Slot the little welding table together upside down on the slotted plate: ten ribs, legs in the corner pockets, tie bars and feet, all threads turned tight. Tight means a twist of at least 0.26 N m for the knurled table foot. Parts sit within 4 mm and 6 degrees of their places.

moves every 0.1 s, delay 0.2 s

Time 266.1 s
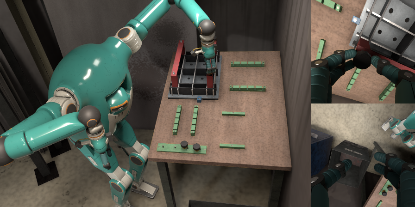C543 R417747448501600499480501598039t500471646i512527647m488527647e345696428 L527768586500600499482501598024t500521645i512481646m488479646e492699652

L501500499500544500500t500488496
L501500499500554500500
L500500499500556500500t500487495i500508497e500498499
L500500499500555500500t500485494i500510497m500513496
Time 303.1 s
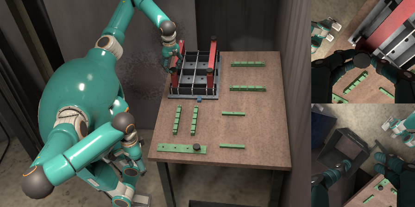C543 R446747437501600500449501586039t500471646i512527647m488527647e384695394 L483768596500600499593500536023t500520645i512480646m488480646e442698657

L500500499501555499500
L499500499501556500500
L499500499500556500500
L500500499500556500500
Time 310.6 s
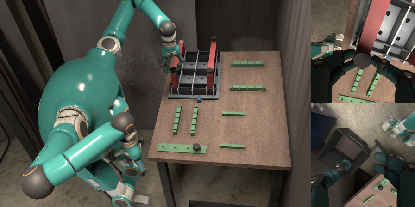C543 R446747437501600500449501586039t500471646i512527647m488527647e384695394 L483769595500600499600500495025t500521645i512479646m488480646e443699658

L499500500500556500500
L499500500500555500500
L499500500500555500500
L499500500500556500500
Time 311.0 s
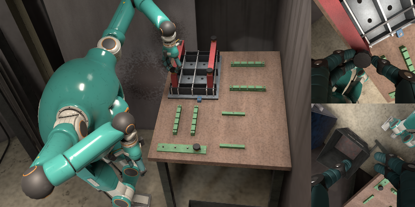C543 R446747437501600500449501586039t500471646i512527647m488527647e384695394 L483769595500600499563499423025t500521645i512479646m488480646e443699658

L500500500500556499500
L500500500500556499500
L499500500501556500500
L499500501501556500500
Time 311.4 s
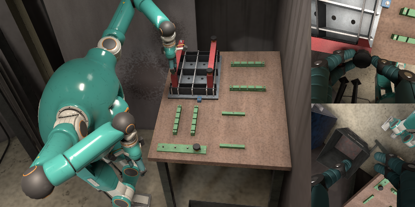C543 R446747437501600500449501586039t500471646i512527647m488527647e384695394 L483769595501600499485499401025t500521645i512479646m488480646e443699658

L500500501500556500500
L500500501500555500500
L500500501500556500500
L500500501500556500500
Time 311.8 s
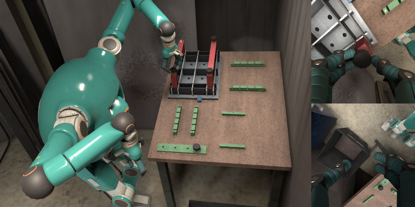C543 R446747437501600500449501586039t500471646i512527647m488527647e384695394 L483769595501600499417500445025t500521645i512479646m488480646e442699658

L500500501500555500500
L500500501501555500500t500490497i500508498m500508498
L501500500501556500500t500497499i500503499m500503499
L501500500500552500500t500501500i500499500m500499500
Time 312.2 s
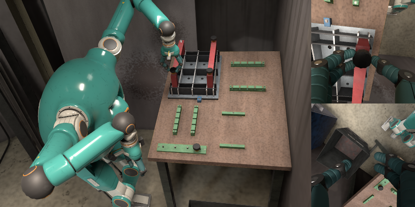C543 R446747437501600500449501586039t500471646i512527647m488527647e384695394 L483769596501600499403501525025t500521645i512479646m488480646e442699658

L500500500500531500500t500502500i500498500m500498500
L500500500500506500500t500503500i500497500m500497500
L500500500500478500500t500503500i500497500m500496500
L499500500500456500500m500497500
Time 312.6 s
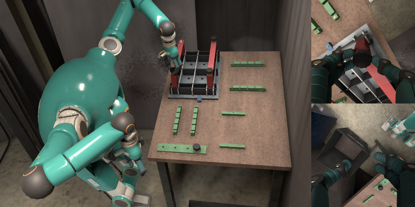C543 R446747437501600500449501586039t500471646i512527647m488527647e384695394 L483769596501600499433501574029t500524645i512477647m488478647e442699658

L499500499500446500500m500498500
L500500499499444500500t500501500i500499500
L500500499499445500500t500501500m500499500
L500500500500445500500t500501500
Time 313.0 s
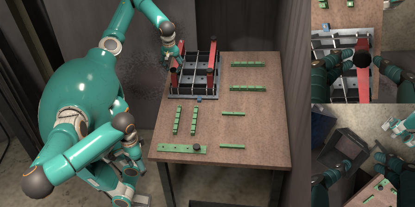C543 R446747437501600500449501586039t500471646i512527647m488527647e384695394 L483769596500600499402501518034t500526645i512474647m488475647e442699658

L500500500500445500500
L500500499500445500500
L500500499500445500500e500498499
L501500499500444500500
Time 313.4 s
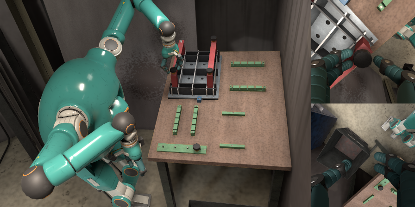C543 R446747437501600500449501586039t500471646i512527647m488527647e384695394 L483769595500600499420500440036t500527645i512474647m488474647e442700658

L501500499500444499500
L500501500500444500500
L500500500499444500500
L501500500499445500500
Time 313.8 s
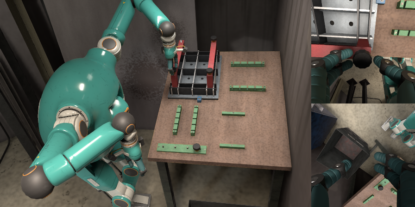C543 R446747437501600500449501586039t500471646i512527647m488527647e384695394 L483769595501600500491500400036t500527645i512474647m488474647e443699658

L501500500500445500500
L501500500500444500500
L501500500500444500500
L500500501500445500500
